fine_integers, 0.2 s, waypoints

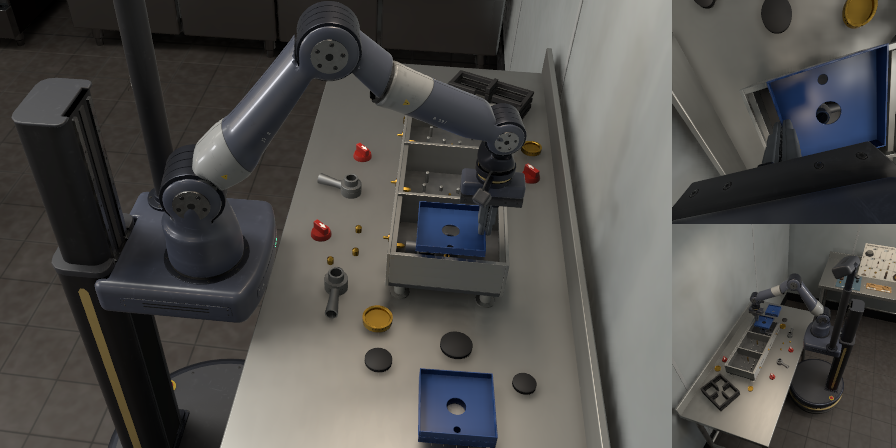R 587 80 157, 0 0 -100, -100 1 0, 1. Base. Camera 437 -966 1095, -9 73 -67, 99 12 0
58678,8032,15697,22076,-22341,66,118,0,0,0

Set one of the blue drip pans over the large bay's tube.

58469,11283,12158,22023,-22429,-47,0,47,-59,0
